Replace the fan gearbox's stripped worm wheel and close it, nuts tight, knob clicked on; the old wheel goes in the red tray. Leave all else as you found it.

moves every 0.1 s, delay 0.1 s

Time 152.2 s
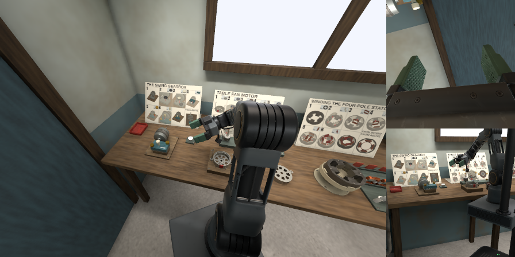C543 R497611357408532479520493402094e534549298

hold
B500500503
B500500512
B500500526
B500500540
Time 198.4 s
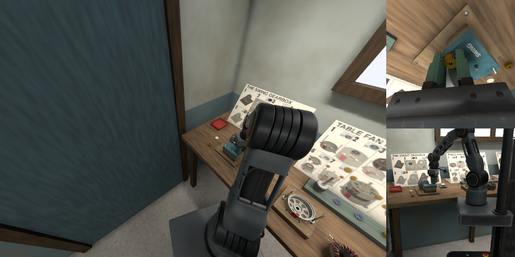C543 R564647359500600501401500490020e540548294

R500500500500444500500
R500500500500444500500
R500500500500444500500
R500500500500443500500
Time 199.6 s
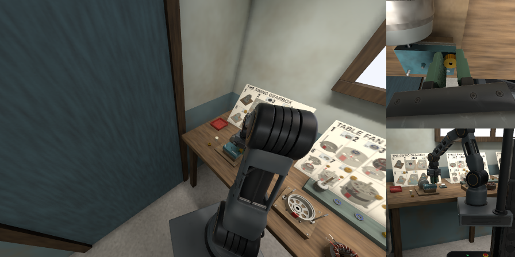C543 R564647359501600500584500446019e540548294

R500500500500443500500
R500500500500444500500
R500500500500444500500
R500500500501443500500
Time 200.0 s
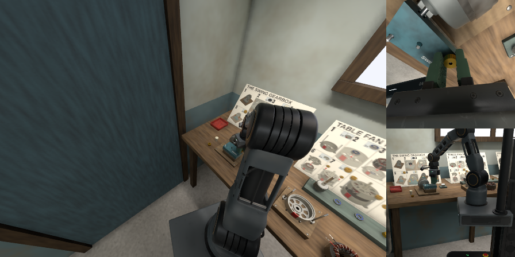C543 R564647359501600500596499526019e539548294

R500500500500443500500
R500500500500443500500
R500500500500444500500
R500500500500444500500
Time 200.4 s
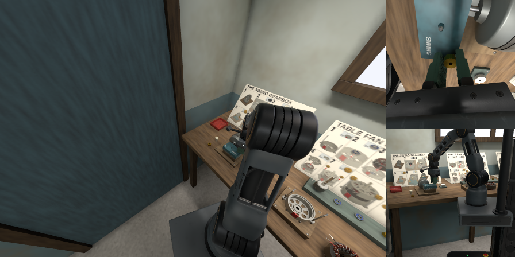C543 R564647359500600501545499589019e539548294

R500500500500443500500
R500500500500443500500
R500500500500443500500
R500500500500447500510
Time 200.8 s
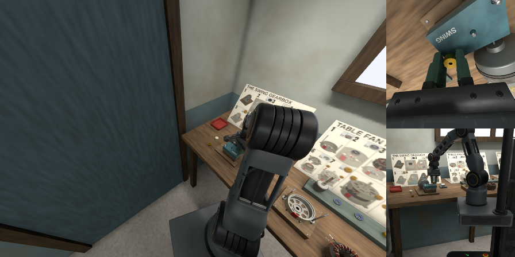C543 R564647359500600501474499597019e540548294

R500500500500467500500
R500500500500488500500
hold
hold
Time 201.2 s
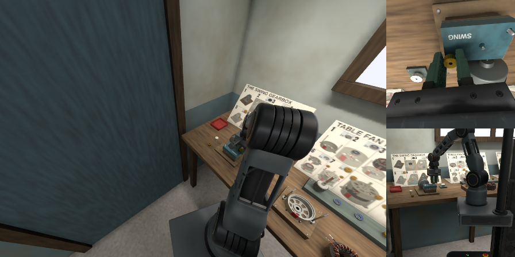C543 R564647359500600501431499572022e540548294

hold
R500500500500504500500
R500500500500523500500
R500500500500543500500
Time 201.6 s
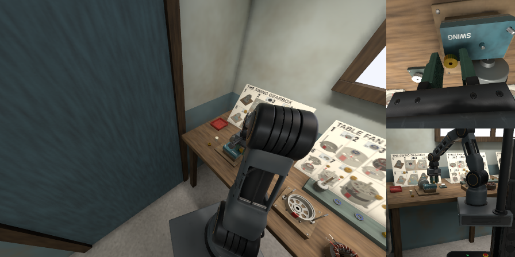C543 R564647359500600501435499576029e540548294

R500500500500554500500
R500500500500556500500
R500500500500557500500
R500500500500557500500
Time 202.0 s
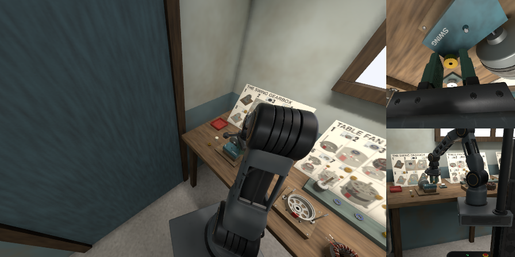C543 R564647358500600501508499600029e540548294

R500500500500557500500
R500500500500556500500
R500500500500556500500
R500500500500556500500
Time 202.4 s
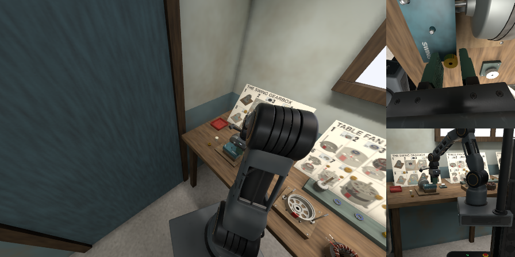C543 R564647358501600501579499562029e539548294

R500500500500557500500
R500500500500557500500
R500500500500557500500
R500500500500556500500
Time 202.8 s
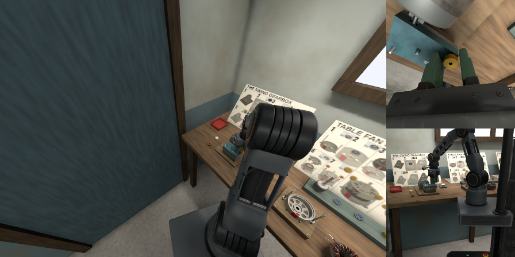C543 R564647358501600501598499483029e539548294

R500499500500556500500
R500499500500556500500
R500500500500557500500
R500501500500557501500
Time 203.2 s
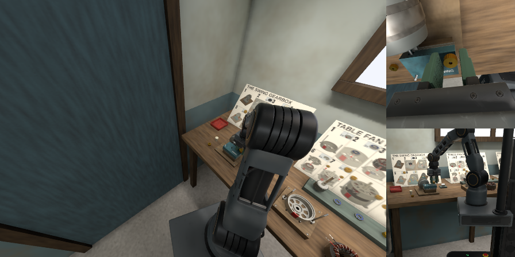C543 R564646358501600500554499416029e539548294

R500500500501557500500
R500500500500557500500
R500500500500556500500
R500500500500556500500
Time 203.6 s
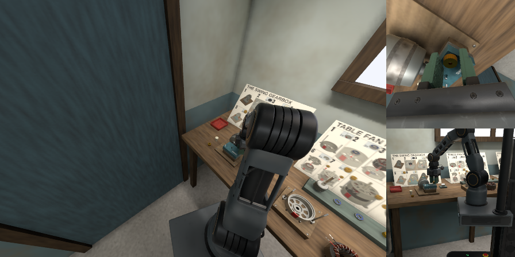C543 R564647359500600500473500404029e540548294

R500499500500556500500
R500500500500557500500
R500500500500557500500
R500500500500552500500
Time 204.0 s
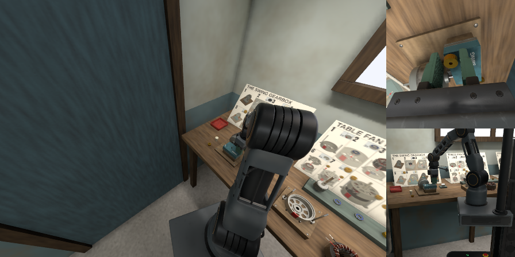C543 R564647358500600500411500455029e540548294

R500500500501533500500
R500500500500513500500
R500500500500502500500
R500500501500499500471
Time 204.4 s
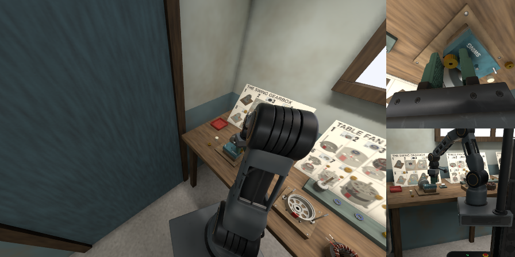C543 R564646358500600500400500494029e540548294

R500500500
hold
hold
hold
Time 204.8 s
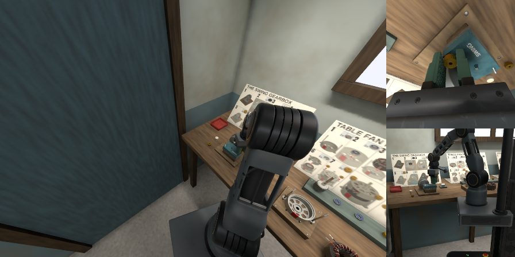C543 R564647359500600501400500493020e540548294

hold
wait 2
R500500500500477500500
R500500500500454500500
R500500500500444500500
